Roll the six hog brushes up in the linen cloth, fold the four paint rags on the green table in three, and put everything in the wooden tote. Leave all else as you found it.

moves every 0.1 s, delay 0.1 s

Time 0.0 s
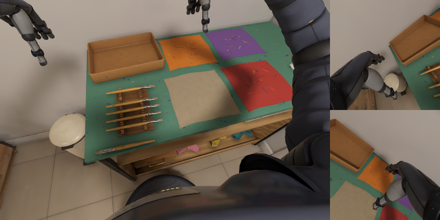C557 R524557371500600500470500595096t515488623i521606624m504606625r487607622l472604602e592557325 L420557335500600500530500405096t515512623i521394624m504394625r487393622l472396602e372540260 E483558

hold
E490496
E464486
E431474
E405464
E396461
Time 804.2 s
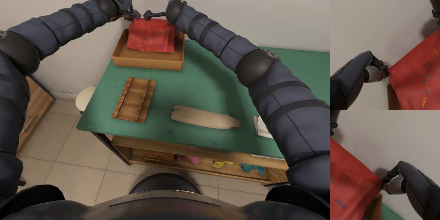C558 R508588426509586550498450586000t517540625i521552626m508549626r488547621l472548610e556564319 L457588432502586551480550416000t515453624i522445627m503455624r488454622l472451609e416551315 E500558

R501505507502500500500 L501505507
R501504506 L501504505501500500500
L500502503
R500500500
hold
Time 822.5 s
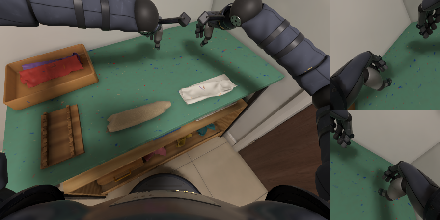C558 R536586385490597523472475593027t515526624i521568625m504568625r487568621l472571609e603569302 L493586379504597525500525403028t515475625i521432625m504432625r487432622l472430609e418524312 E500558

R527506476500494500500 L528506467500494501500e529495505
R526508476500494500500 L528508467500494501500e531496505
R526510476500494500500 L527510467501494500500e533500505
R525511477501494501500 L527512467501494500500e534502504
R524512477501494501500 L526513467500494501500
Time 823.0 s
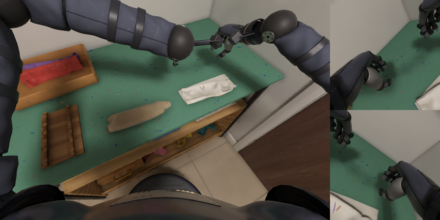C558 R550590372487596523462474589027t515526624i521568625m504568625r487568621l472571609e619569285 L508590361500596527512527404028t515475625i521432625m504432625r487432622l472430609e433523315 E500558

R523513478500494500500 L525513468500494501500
R521513479500494500500 L523513471500495500500e532514503
R517512481501495501500 L520512475501496500500e525525505
R515511484501496501500 L517511478501496500500e519533506
R512509487500497500500 L513509482500496500500e516530504
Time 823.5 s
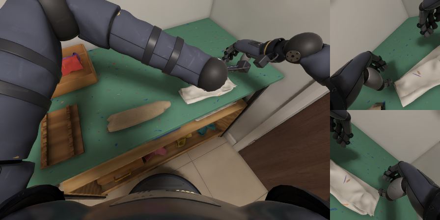C558 R562597361484596523453472583027t515526624i521568625m504568625r487568621l472571609e630566268 L521597345497596528521528406028t515475625i521432625m504432625r487432622l472430609e451530317 E500558

R509507490500498500500 L510507486e513525502
R505504494 L506504492500499500500e507515501
R501501498499499500500
hold
hold
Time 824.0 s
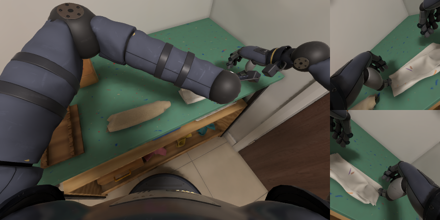C558 R565599357483596523450472582027t515526624i521568625m504568625r487568621l472571609e632564262 L525599340496596528524528407028t515475625i521432625m504432625r487432622l472430609e456540318 E500558

R498506500502500501500 L499505503502500501500e502505500
R497511499505500502500 L500510506504500502500e502513501
R496516499505500502500 L500515508505500502500e504521501
R495518499505500502500 L500518508506500502500e502523501
R495518500504500502500e500504498 L499518507504500502500e501525500
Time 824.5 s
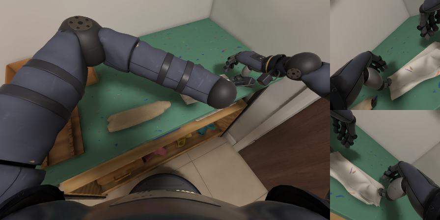C558 R564605357480594528451466580027t515526624i521568625m504568625r487568621l472571609e633565261 L524605343493594534524534409028t515475625i521432625m504432625r487432622l472430609e457546318 E500558

R497516501503500501500e499506500 L499516505503500501500e497525499
R498514502 L498514504e496519500
R498513502 L498512503e498517499
R499509502 L499509502e498514499
R499506501 L499507501e498512499
